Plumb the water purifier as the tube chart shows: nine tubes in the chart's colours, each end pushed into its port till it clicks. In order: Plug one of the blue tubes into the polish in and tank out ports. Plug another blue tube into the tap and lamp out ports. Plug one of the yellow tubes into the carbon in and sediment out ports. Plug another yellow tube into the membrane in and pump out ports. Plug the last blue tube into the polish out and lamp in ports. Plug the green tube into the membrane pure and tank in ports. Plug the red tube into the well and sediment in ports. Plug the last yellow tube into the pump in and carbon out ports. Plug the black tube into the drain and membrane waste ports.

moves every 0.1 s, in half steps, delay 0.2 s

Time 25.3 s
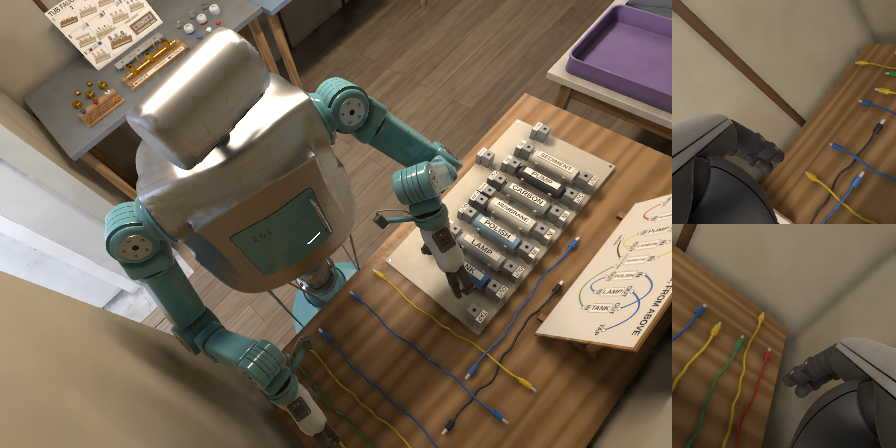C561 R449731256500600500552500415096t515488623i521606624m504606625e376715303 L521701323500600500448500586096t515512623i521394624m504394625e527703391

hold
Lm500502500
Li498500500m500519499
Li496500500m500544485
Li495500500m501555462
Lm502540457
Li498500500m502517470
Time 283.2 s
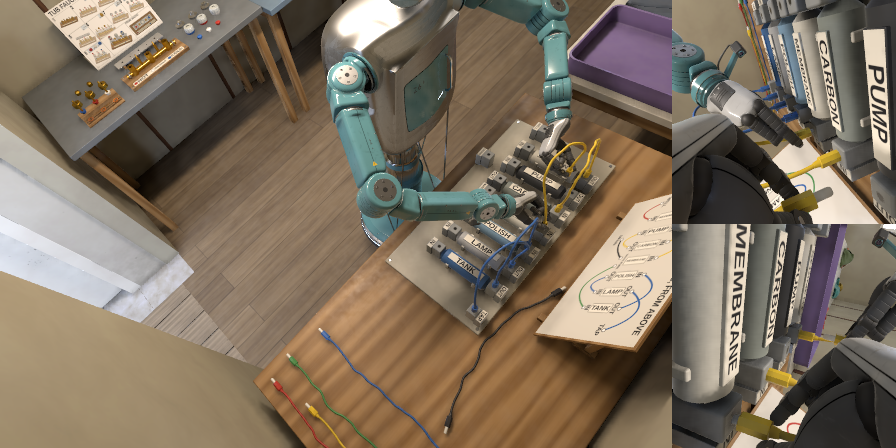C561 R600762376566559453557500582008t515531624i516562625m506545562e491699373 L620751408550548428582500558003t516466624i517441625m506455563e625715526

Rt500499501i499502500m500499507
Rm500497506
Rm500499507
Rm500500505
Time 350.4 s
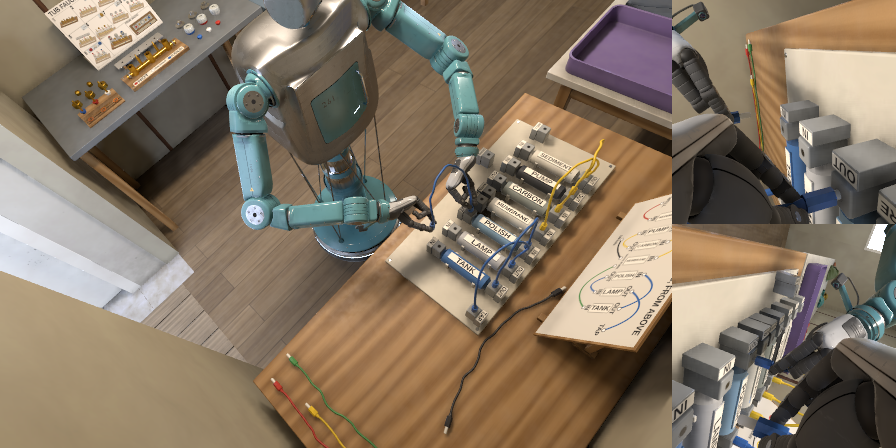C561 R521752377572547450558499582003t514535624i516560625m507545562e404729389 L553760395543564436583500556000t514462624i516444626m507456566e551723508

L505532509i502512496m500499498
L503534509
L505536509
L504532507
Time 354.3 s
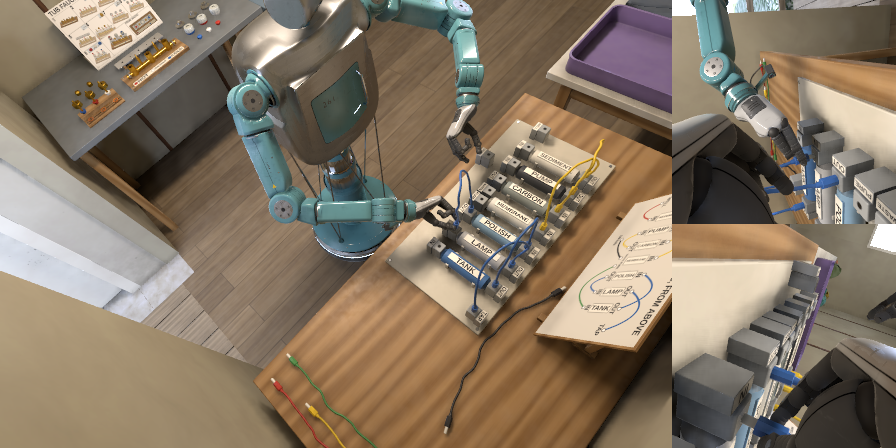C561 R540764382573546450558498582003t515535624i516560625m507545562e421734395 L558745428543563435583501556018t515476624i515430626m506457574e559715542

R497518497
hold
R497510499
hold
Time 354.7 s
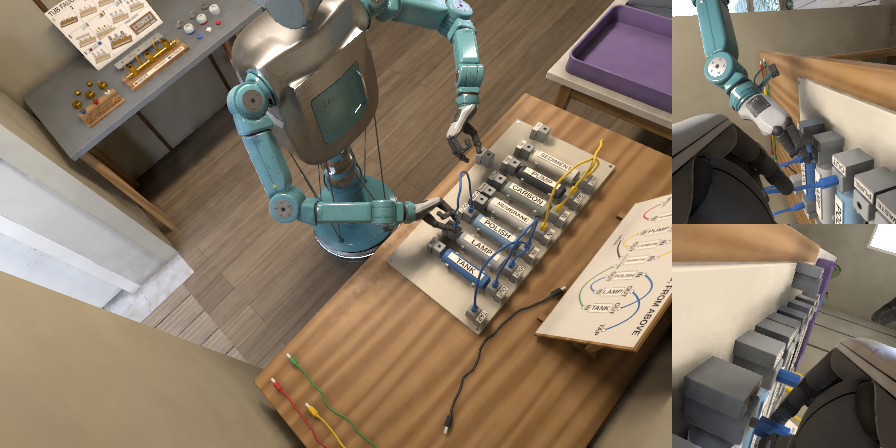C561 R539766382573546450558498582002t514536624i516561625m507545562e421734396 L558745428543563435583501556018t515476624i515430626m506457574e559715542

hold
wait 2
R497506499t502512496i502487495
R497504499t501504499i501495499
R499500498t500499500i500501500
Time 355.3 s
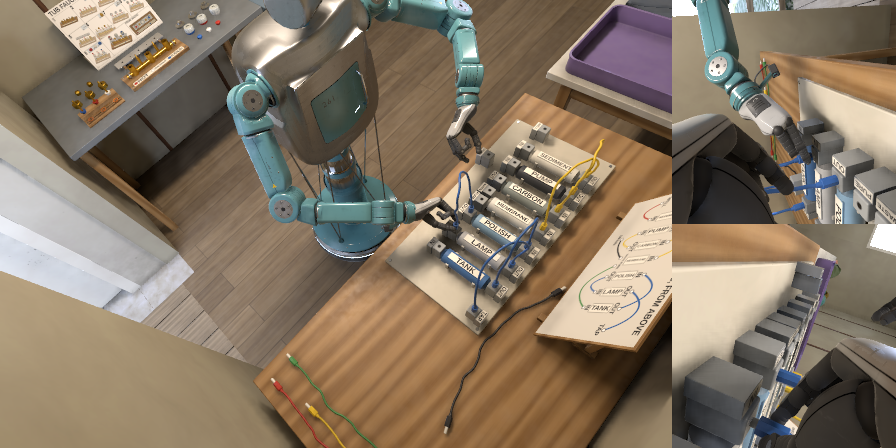C561 R539766382573546450558497582002t514536624i516561625m507545562e421735396 L557745428543563435583501556018t515476624i515430626m506457574e559715542

R502496499503500503500t500499500i500501500
R504484501508498512500t500498500i500501500
R506474500511498522500t500498500i500502500
R504472501512498523500t500498500
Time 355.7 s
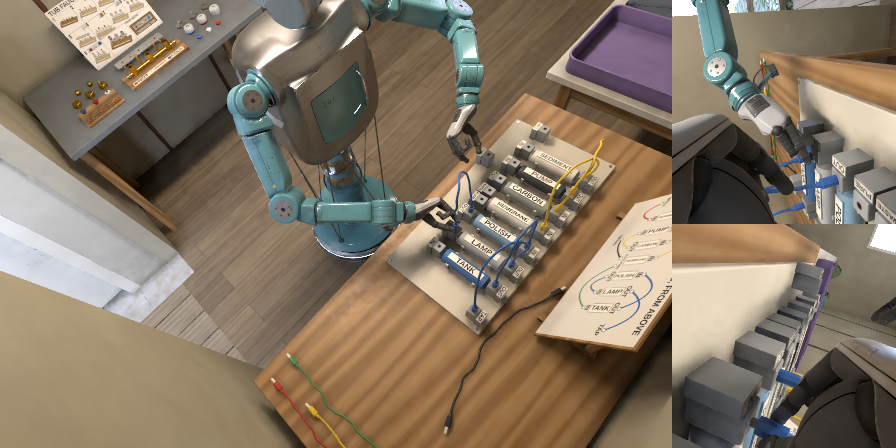C561 R539765382573547450558497582005t514534624i515563625m507545562e421734395 L557745428543563435583501556018t515476624i515430626m506457574e559715542

R504476501511500522500i500501500
R502486499507500515500t500498500i500499500m500500501
Ri500499500m500499505
Rm500497506
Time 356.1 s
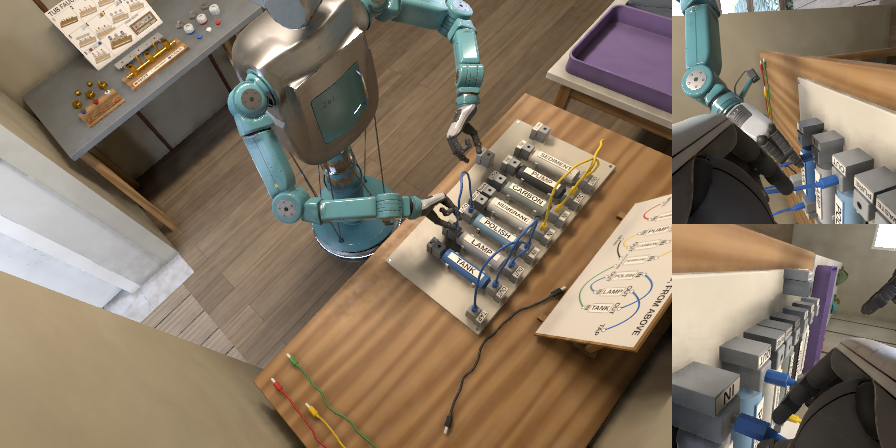C561 R540761382566560455557499582008t514532624i515564625m507545562e426730392 L558745428543563435583501556018t515476624i515430626m506457574e559715542

Rt501499500m500499505
Ri500501500
Rt501503500i500497500m500501507
Rt500505500i500495500
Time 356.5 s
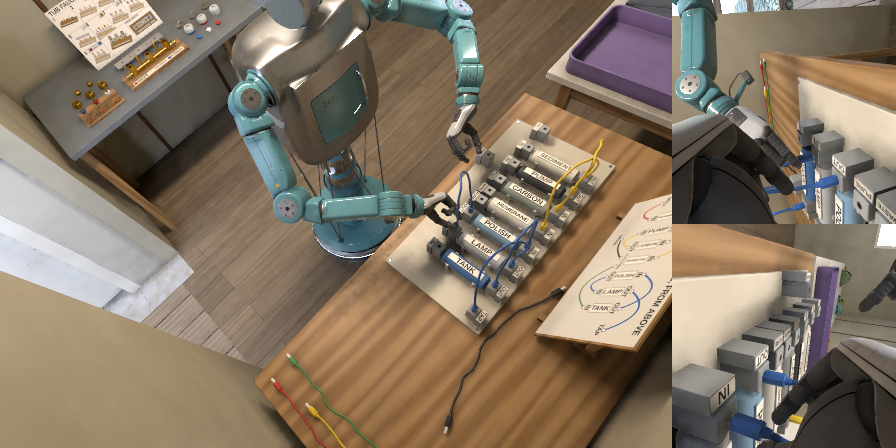C561 R540760382563564456557500582009t514530624i515564626m507543568e427729392 L558745428543563435583501556018t515476624i515430626m506457574e559715542

Rt500505500i500494500
Rt500505500i501494500
Rt500505500i501494500
Rt500505500i501494500
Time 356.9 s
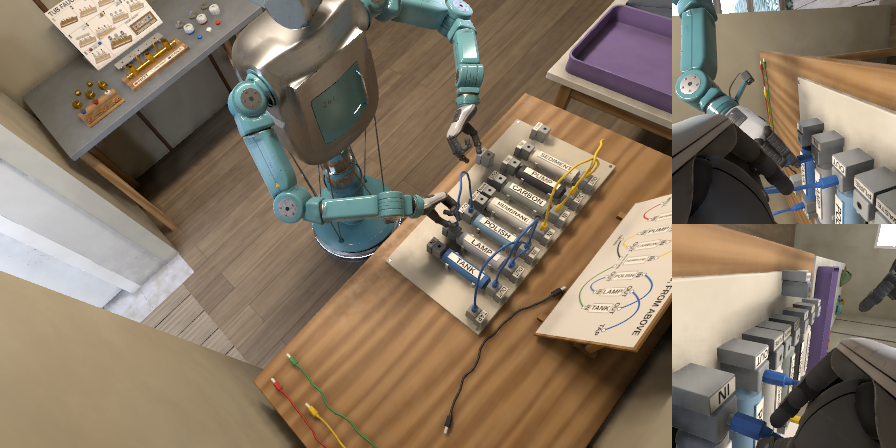C561 R540760382563564456557500582003t515534625i516560626m507544574e427729392 L558745428543563435583501556018t515476624i515430626m506457574e559715542

Rt500501500
Rt501506498i501493498m500500499
Rt501512496i502488496m500500497
Rt501515495i502487495
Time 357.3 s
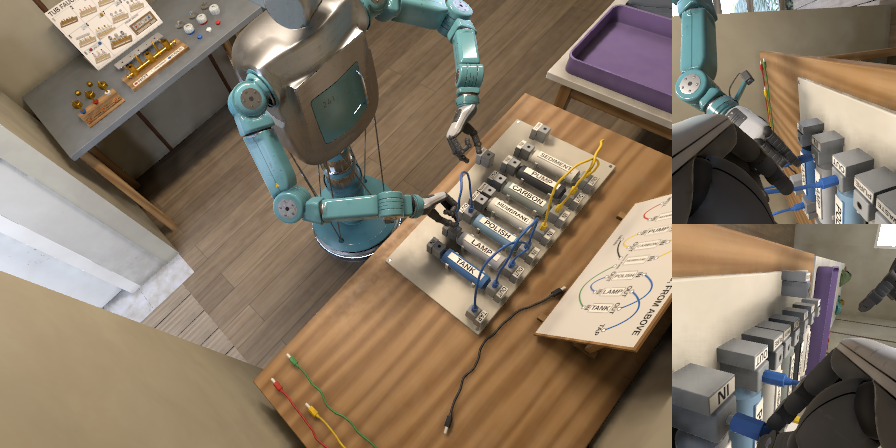C561 R540760382563564456557500582000t515536625i516556627m507544575e427729392 L558745428543563435583501556018t515476624i515430626m506457574e559715542

Rt501514496m500500497
Rm500500497
Rm500500497
R500504500m500500497
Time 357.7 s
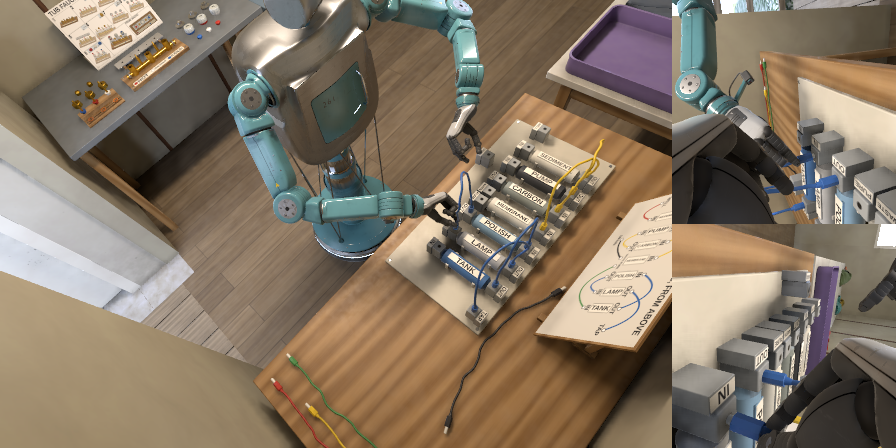C561 R540760382563564456557500582000t515537625i516555626m507544571e427729392 L558745428543563435583501556018t515476624i515430626m506457574e559715542

R500508500m500500497
R497514499
R495520497m500500497
R494526496
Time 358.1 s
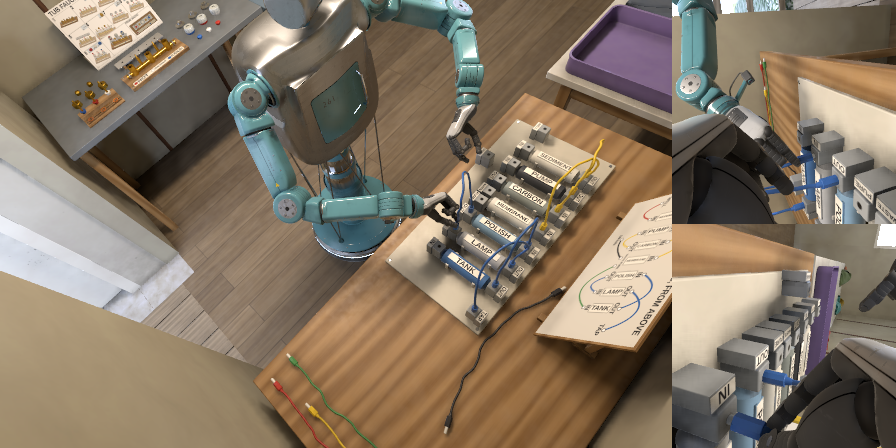C561 R540760382563564456557500582000t515537625i516555626m507544568e427729392 L557745428543563435583501556018t515476624i515430626m506457574e559715542

R494532494m500500497
R492534494
R492538494
R492538494
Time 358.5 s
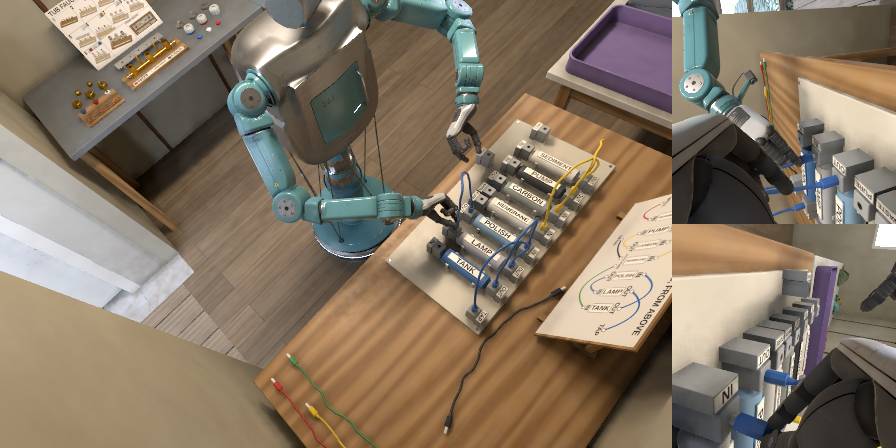C561 R540761382565562456557499582000t513538625i516556626m507544564e427729392 L557745428543562435583501556018t515476624i515430626m506457574e559715542

R492538494
hold
hold
hold
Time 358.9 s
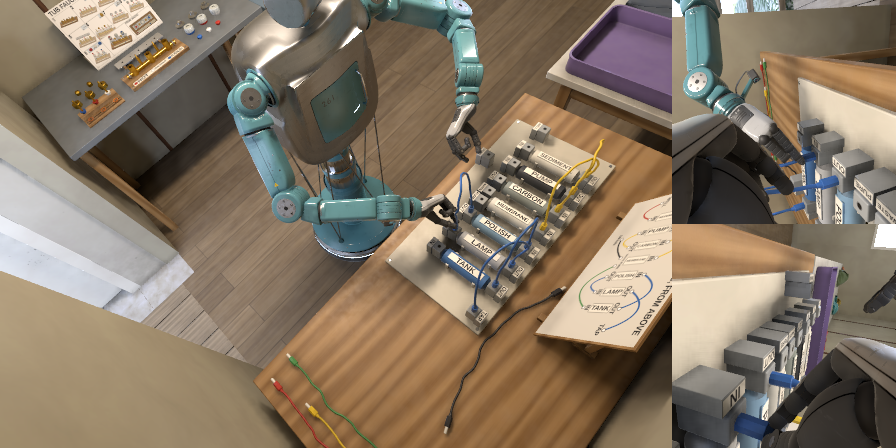C561 R539763382565562456557499582000t513539624i516556627m507544563e426730392 L557745428543563435583501556018t515476624i515430626m506457574e559715542

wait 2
R494528494t504511496m500501500 L501500496501498502500
R496526495t503503498i501494497m500500502 L496500495502492506500
R496520495501500504500t503492500i500506499m500499505 L492500496504486511500
R497514497t502486500i499512499m500499506 L488500496505480515500
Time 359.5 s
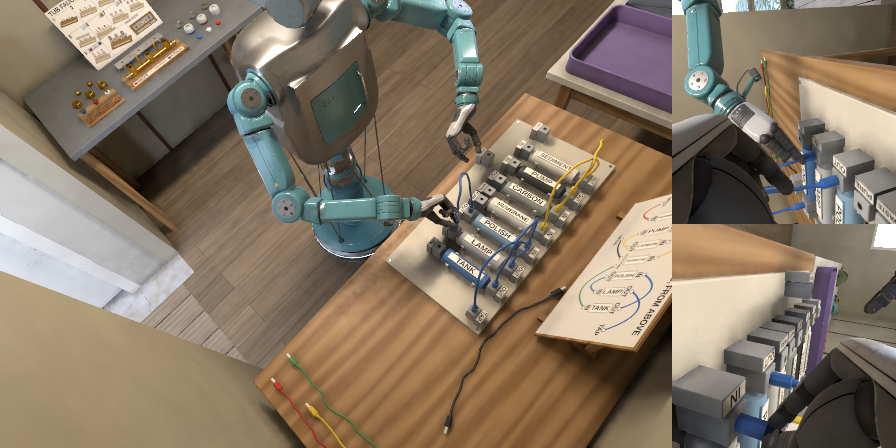C561 R539763382565562456557499582000t513539624i516557627m507545563e426730392 L557745428543563436582502557018t515476624i515430626m506457574e559715542

R494504502501500502500t502486501i500513500 L486498496506474519500
R491490509i500510499 L482496497507472521500
R478474518499500498500t500497500i500503500m499500502 L480496498507470521500
R466472524m499500505 L482498497508470523500
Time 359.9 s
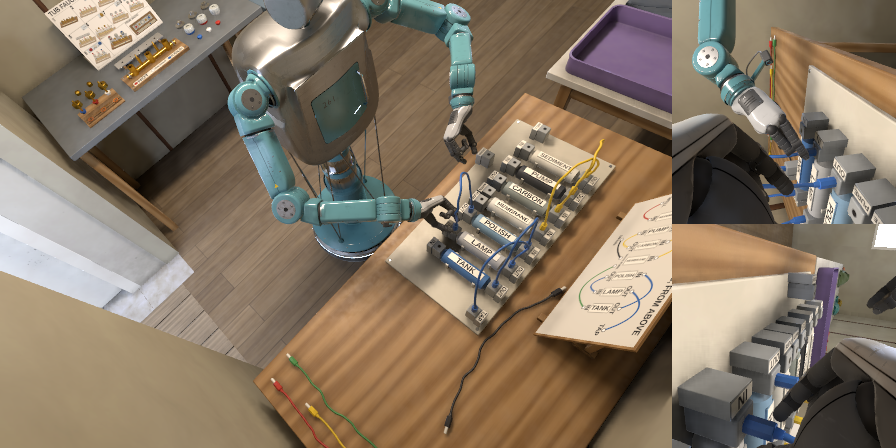C561 R538763382564563457557499582016t515526624i515569626m507544569e425730392 L555745427545571445571509570018t515476624i515430626m506457574e557719540

R454466526i500498500 L482498497506470523500
R446458528m500500502 L482498497505470522500
R439450525m500500501 L482496497507470521500
R432448518503502503500 L482496497508468523500
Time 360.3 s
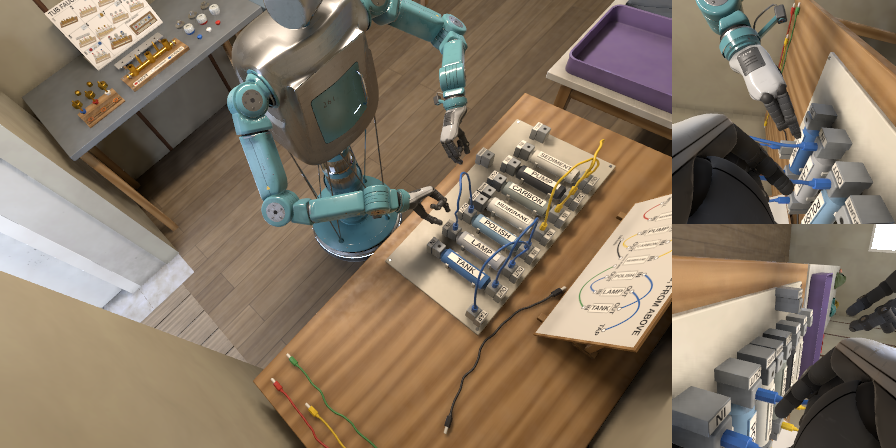C561 R530756387565563457557499582018t515524624i515570625m506543574e418731391 L551745428542581459552515584018t515476624i515430626m506457574e554724536

R425452515507506508500 L482498497508468523500
R420458514511510515500 L485498499507470521500
R412466521515514520500e449484492 L487498498506474519500
R407472525518516523500 L487500498506478517500
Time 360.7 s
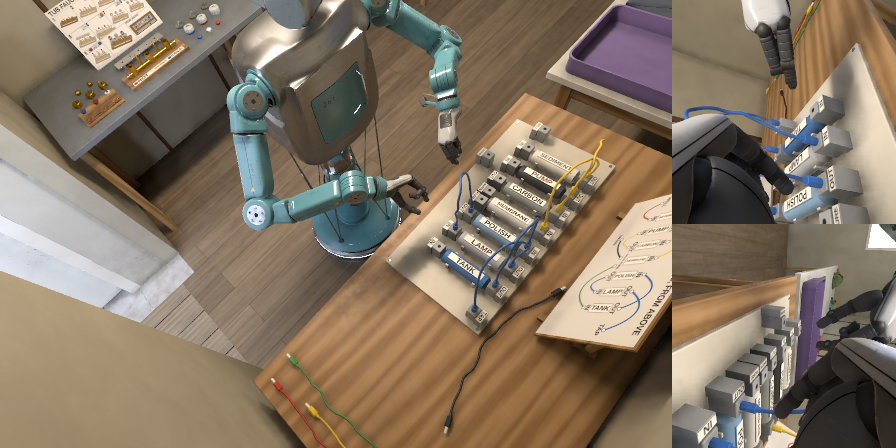C561 R517747391562565457558498581017t515524624i515570625m506543574e405729388 L547744428537588471531517593018t515476624i515430626m506457574e550729530

R413478525518516523500 L491500499504484511500
R425482521518514522500 L496498499503490508500
R446488516514510516500 L498500501501494504500
R467494509508506510500
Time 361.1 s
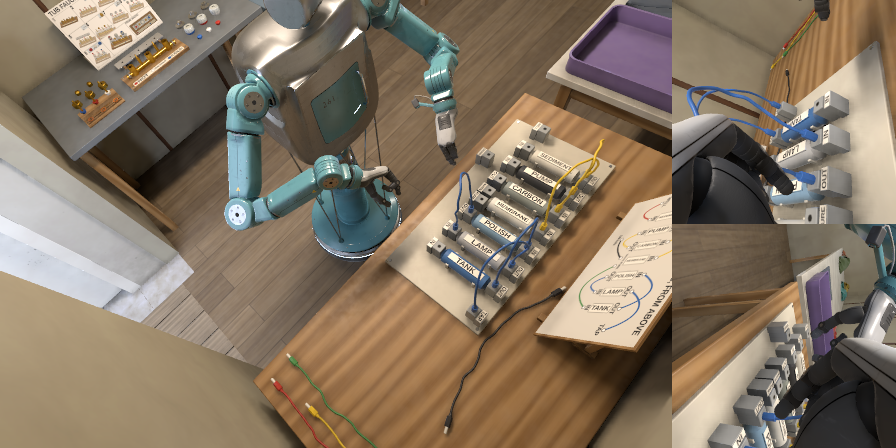C561 R495740397545580460568499573017t515524624i515570625m506543574e394724386 L544744428529594481513516598018t515476624i515430626m506457574e547732525

R485498505504504505500
R494500502
hold
hold
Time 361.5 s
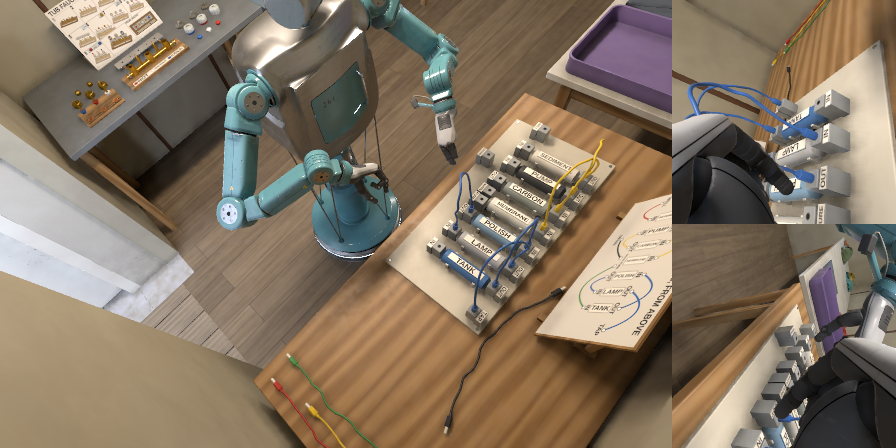C561 R488739399538584462571500570017t515524624i515570625m506543574e390721385 L544744428529594481510516598018t515476624i515430626m506457574e547732524

B502498497
B505492489
B510484477
B515476464
B520468454
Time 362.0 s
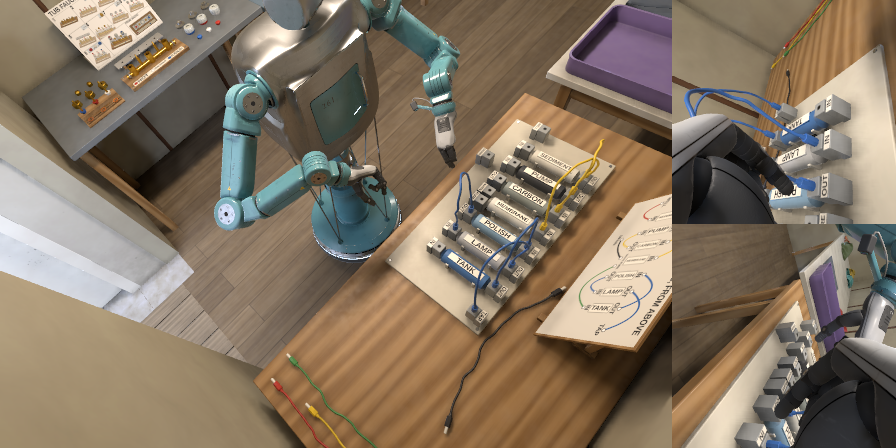C561 R486739396536585461573500568017t515524624i515570625m506543574e388721384 L542744423528594480513516598018t515476624i515430626m506457574e547732521

B524462445
B526457437
B528452431
B529449428
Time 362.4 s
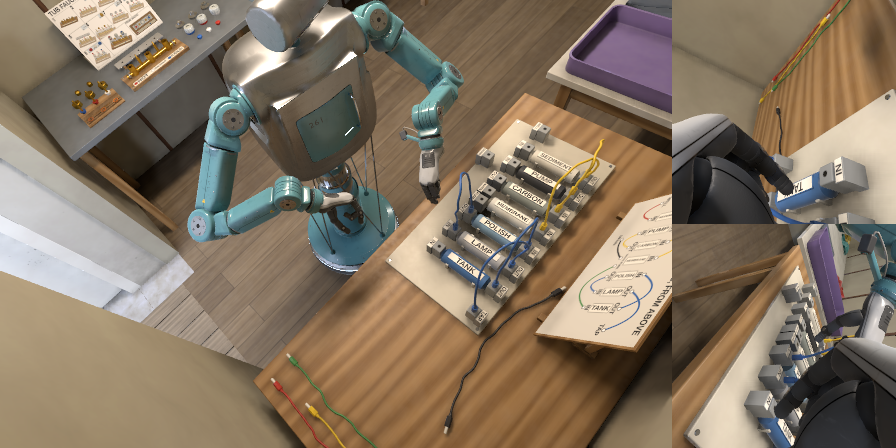C561 R465739373530585456583500556017t515524624i515570625m506543574e369721377 L525744391525594477528516595018t515476624i515430626m506457574e546732491

B529449426
B529449427
B529451429
B527454433
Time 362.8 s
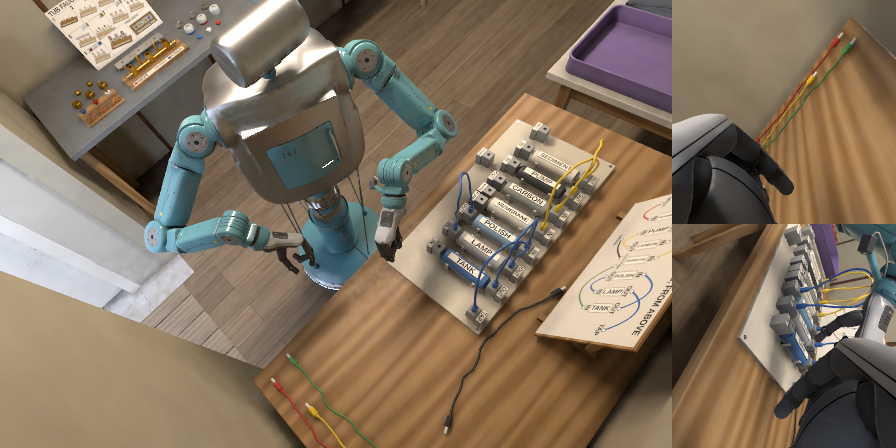C561 R428739345519585450593500536017t515524624i515570625m506543574e336721372 L491744350519594472548516586018t515476624i515430626m506457574e534732444

B525458439
B522464448
L501498502 B518471457
B513479468
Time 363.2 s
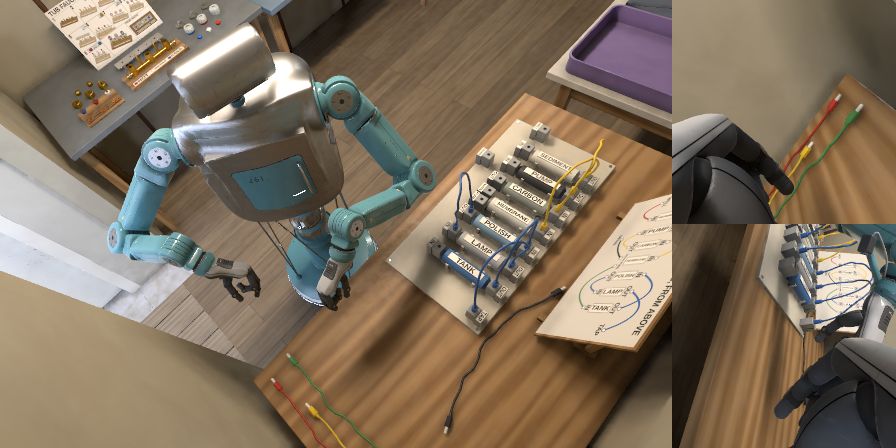C561 R395739330510585448598500519017t515524624i515570625m506543574e305721374 L457744324514594469563516576018t515476624i515430626m506457574e514732403

B508487480
B504494491
hold
hold
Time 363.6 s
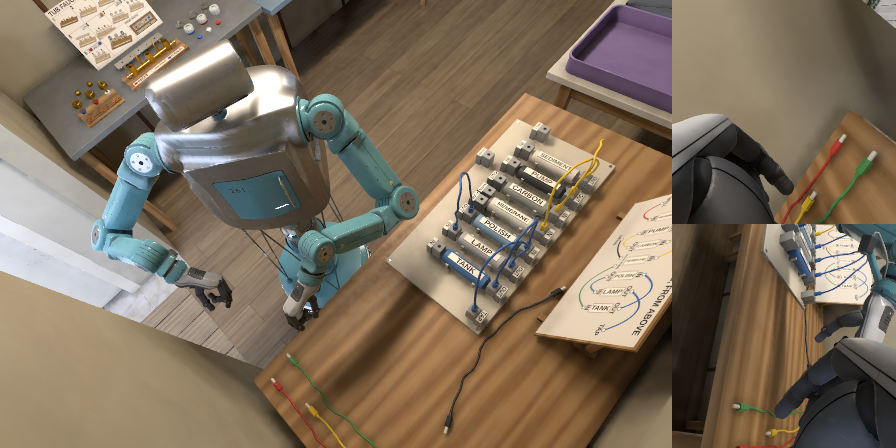C561 R375739325505585447600500509017t515524624i515570625m506543574e290721377 L436744312511594468571516569018t515476624i515430626m506457574e500732384

hold
hold
hold
L494508494503500501500
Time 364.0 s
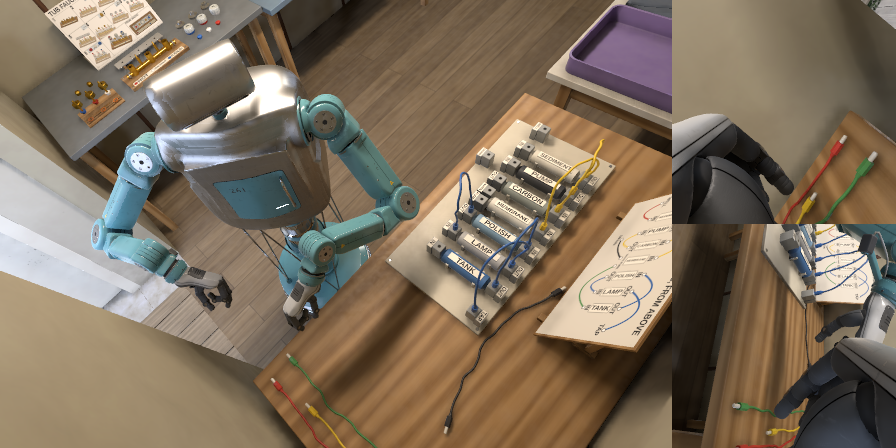C561 R375739325504585447600500508017t515524624i515570625m506543574e290721378 L436744311510594467571516569018t515476624i515430626m506457574e500732384

L487516487507500502500
L475530477514500504500
L465544465521500506500
L454558458524500509500
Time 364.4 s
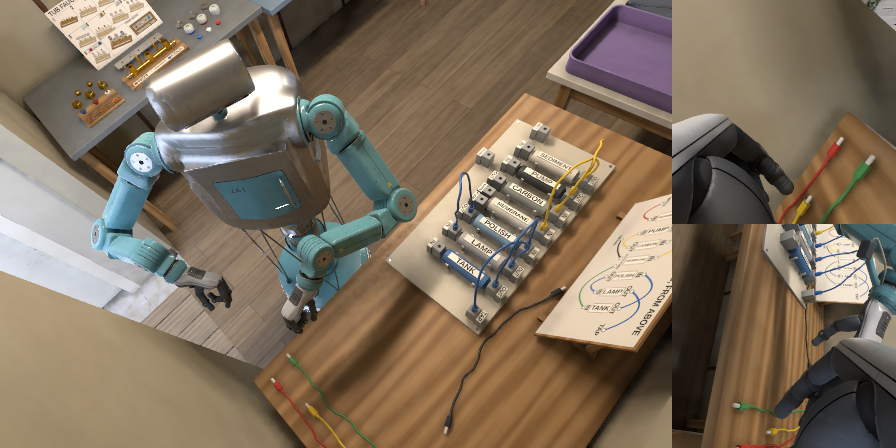C561 R375739325504585447600500508017t515524624i515570625m506543574e290721377 L434746310509595471571514569018t515476624i515430626m506457574e499732382

L451562453527498510500
L454558456526498508500
L460550463522500508500
L472536473515500506500
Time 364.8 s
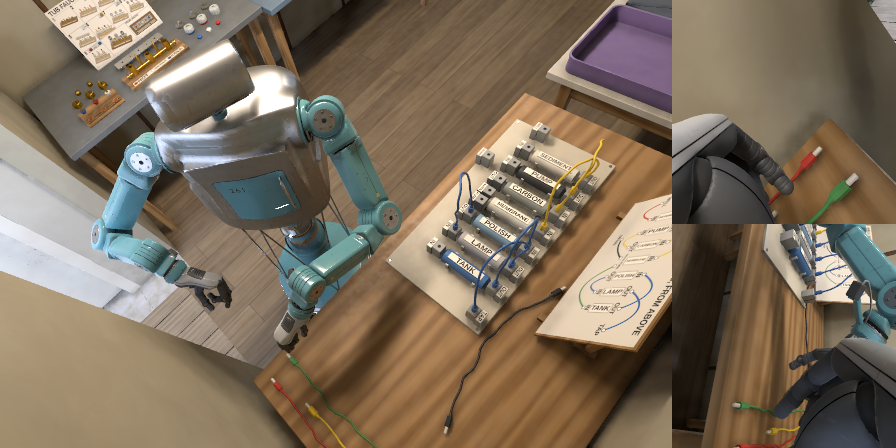C561 R375739325504585447600500508017t515524624i515570625m506543574e290721377 L424759301503599490570505572018t515476624i515430626m506457574e488733375

L482522483508500504500
L491512492503500501500
hold
L500500500500500500500
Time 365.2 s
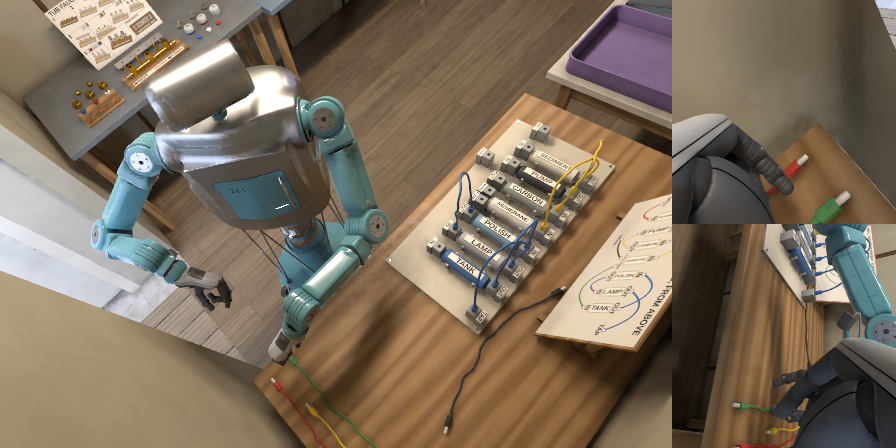C561 R375739325504585447600500508017t515524624i515570625m506543574e290721377 L418766297500600500570500572018t515476624i515430626m506457574e479731369

hold
L499500498
L497506497
L496516493
L491532491
L487544487500502500500
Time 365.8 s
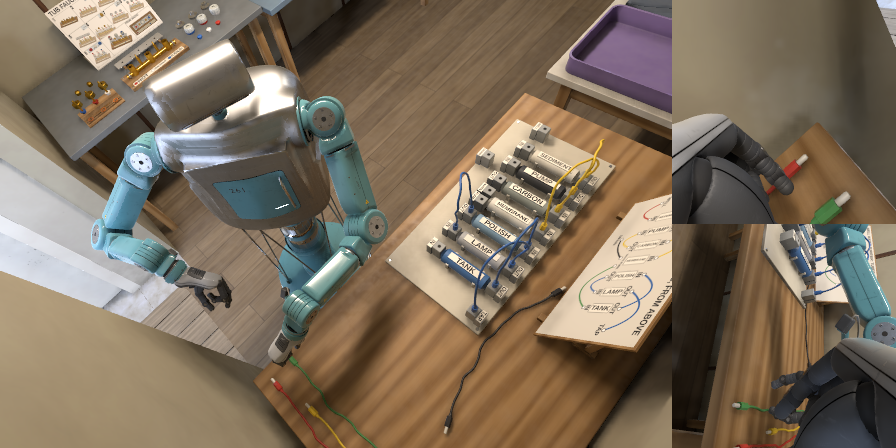C561 R375739325504585447600500508017t515524624i515570625m506543574e290721377 L418767296500600500570500572018t515476624i515430626m506457574e478731369

L487548487
L490546489
L494544494
L497536497
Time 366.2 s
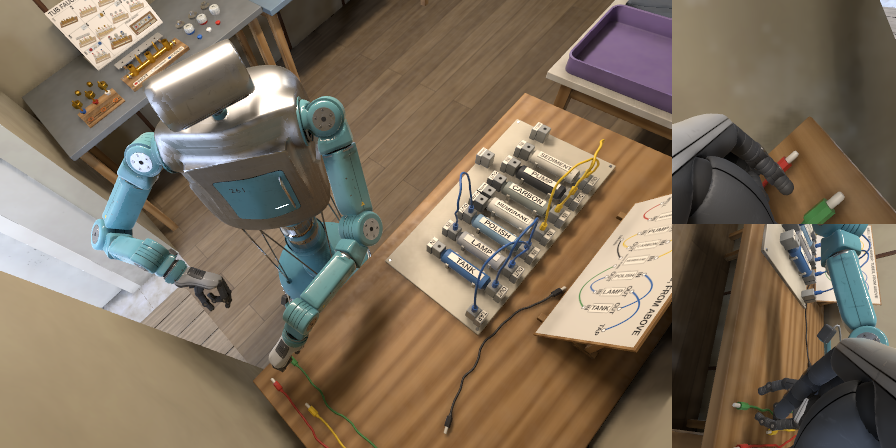C561 R375739325504585447600500508017t515524624i515570625m506543574e290721377 L415775294500600500570500571018t515476624i515430626m506457574e474732368

L499526498
L500516500
L498508501500502500500
hold
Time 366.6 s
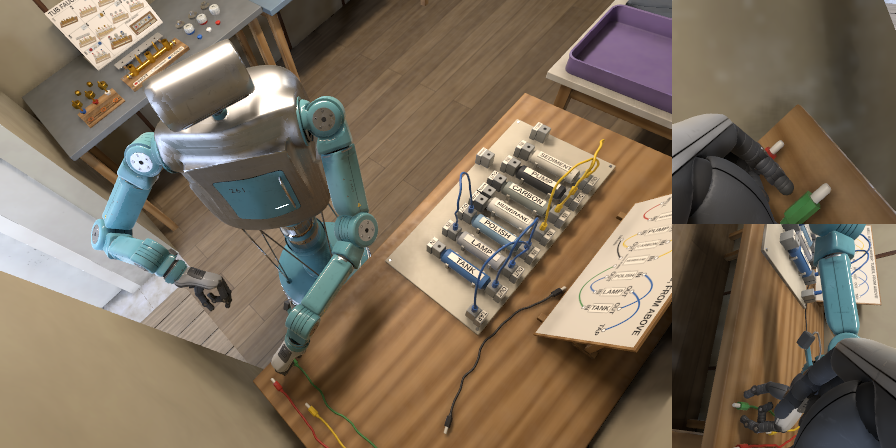C561 R375739325504585447600500508017t515524624i515570625m506543574e290721377 L415783292500600500570500571018t515476624i515430626m506457574e471733369

L501502502
hold
Lt500498500i500503500
Lt500495500i500505500
Li500506500
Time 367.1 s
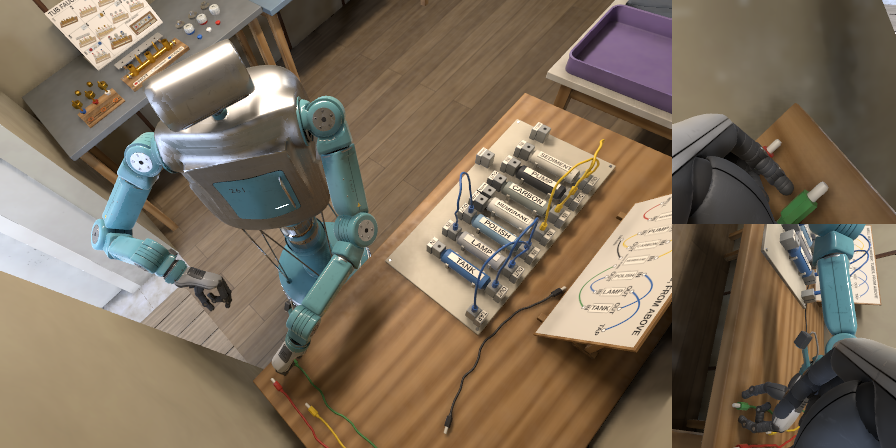C561 R375739325504585447600500508017t515524624i515570625m506543574e290721377 L415783292500600500571500570018t515476624i515430625m506457574e471733369

Lt500496500i500506500
Lt500496500i500507500
Lt500496500i501507499
Lt500496500i501508499
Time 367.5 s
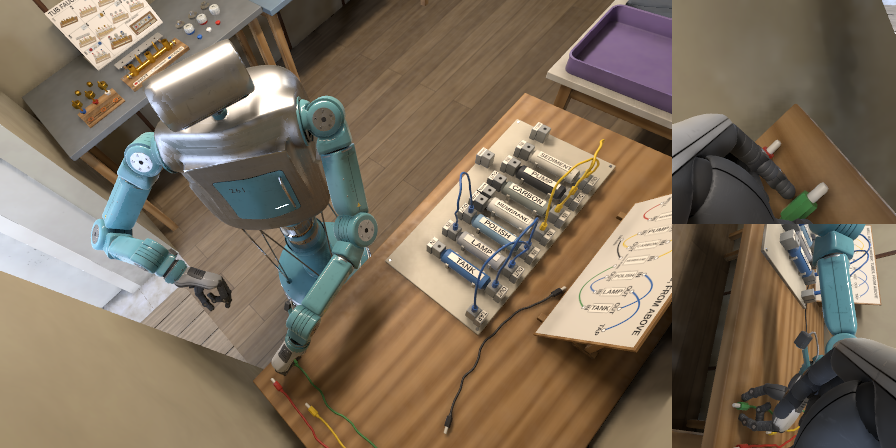C561 R375739325504585447600500508017t515524624i515570625m506543574e290721377 L414783292500600500571500570010t515471624i515435626m506457574e471733369

Lt500496500i501507500
Lt500498499i500503499
Lt500492498i501508497m500500498
Lt501486495i502514494m500500497
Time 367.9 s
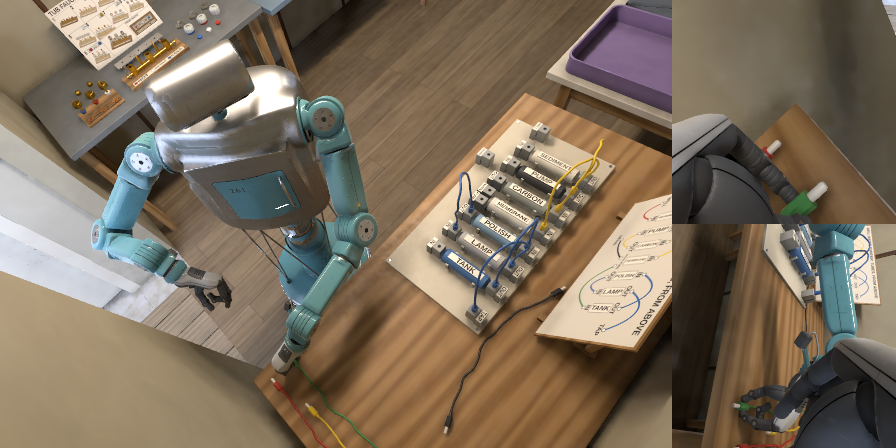C561 R375739325504585447600500508017t515524624i515570625m506543574e290721377 L414783292500600500571500570005t515468625i516440626m506457574e471733369

Lt502484495i503516494m500500497
Lt502483494i503516494m500500497
Lm500500497
Lm500500497
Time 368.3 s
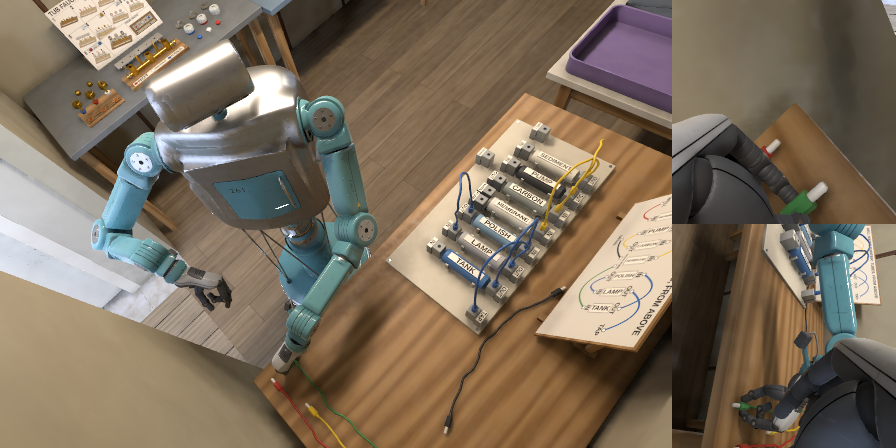C561 R375739325504585447600500508017t515524624i515570625m506543574e290721377 L415784293500600500571500570003t515467624i516442625m506456571e471733369

Lm500500497
hold
Lm500500497
hold
Lt502484495m500500497
hold
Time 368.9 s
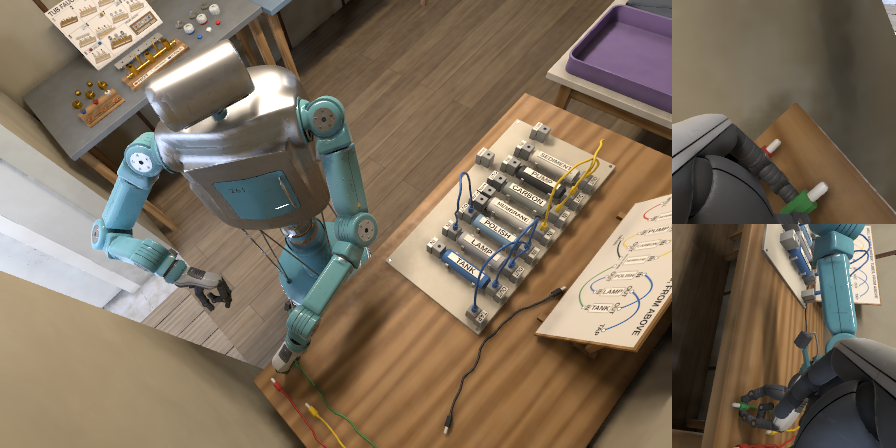C561 R375739325504585447600500508017t515524624i515570625m506543574e290721377 L415784293500600500571500570003t515466624i516442625m506456567e471733369

L500496500
L500486500m500499499
L503468501498500501500
L505452503496502499500
L509436508493508498500
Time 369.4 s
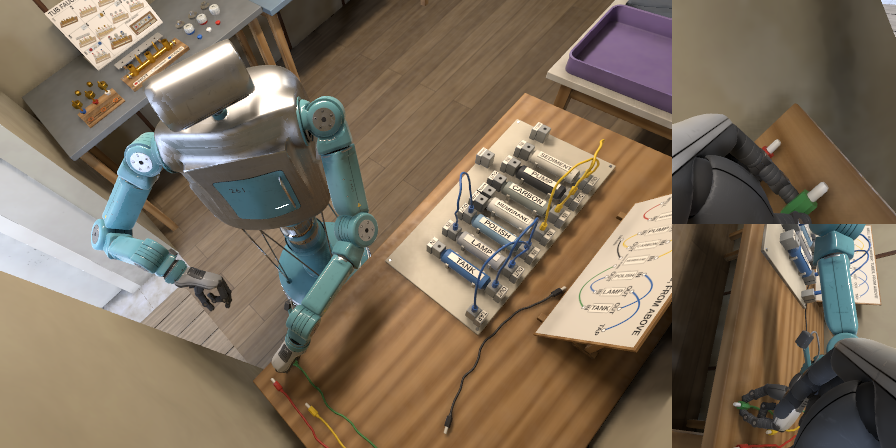C561 R375739325504585447600500508017t515524624i515570625m506543574e290721377 L415782293500600500571500570003t515467624i516442625m506456564e471732369

L512424511489514497500
L517418513482520497500
L520418515478524499500
L523418520478526497500
